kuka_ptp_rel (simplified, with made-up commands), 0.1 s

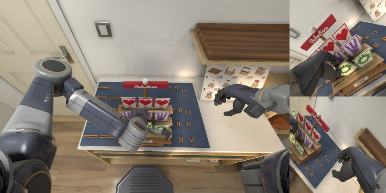R joints 92 56 -58 133 75 -98 7, 340 -292 364, -1 0 -100, 96 29 -1, 32, tips 15 23 124, 21 70 126, 4 70 125, -12 71 122, -27 73 109. L joints 10 80 -118 121 29 -91 118, 345 7 207, 6 1 -100, -99 10 -6, 0, tips 14 -39 124, 23 -53 125, 8 -51 125, -10 -43 56, -22 -42 50. Torso joints 715. Base. Head 0 54. Camera 106 -1 766, 58 0 -81, 0 -100 0

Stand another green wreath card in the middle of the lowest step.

R: GRIP(32.2)
L: PTP_REL {A1 -0.95, A2 -0.15, A3 0.22, A4 -0.78, A5 0.87, A6 -0.85, A7 -0.66}
